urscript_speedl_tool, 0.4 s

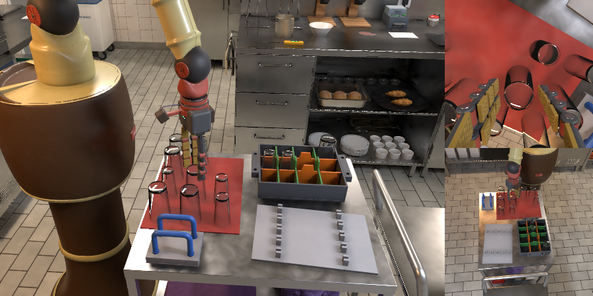R -66 588 825, 0 100 0, 43 0 -90, 57. Base. Camera 699, 0 54 84, 100 0 0

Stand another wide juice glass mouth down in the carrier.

speedl(in_tool([-0.001, -0.002, 0.010, 0.01, 0.00, 0.00]), a=5)
rq_move(179)
set_base([0.000, 0.000, 0.000])
